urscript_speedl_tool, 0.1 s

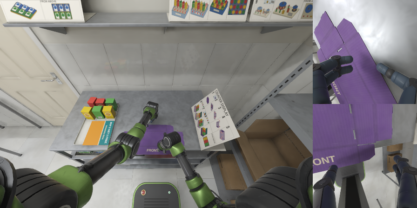R 86 838 265, 31 95 7, 95 -30 -3, 126, tips 0 -75 146, 12 74 146, -12 74 146. L -68 880 495, -35 90 -28, 55 44 71, 48, tips 0 33 129, 12 -32 131, -12 -32 131. Base. Head 0 50. Camera 1748, 0 77 64, 100 0 0

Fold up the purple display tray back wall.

speedl(in_tool([-0.026, -0.029, 0.041, 0.00, 0.00, 0.00]), a=5) # right
rq_move(0) # right
set_thumb([0.000, 0.000, 0.000]) # right
set_index([0.000, 0.000, 0.000]) # right
set_middle([0.000, 0.000, 0.000]) # right
speedl(in_tool([0.000, 0.000, 0.000, 0.00, 0.00, 0.00]), a=5) # left
rq_move(158) # left
set_thumb([0.000, 0.000, 0.000]) # left
set_index([0.000, 0.000, 0.000]) # left
set_middle([0.000, 0.000, 0.000]) # left
set_base([0.000, 0.000, 0.00])
set_head([0.00, 0.00])
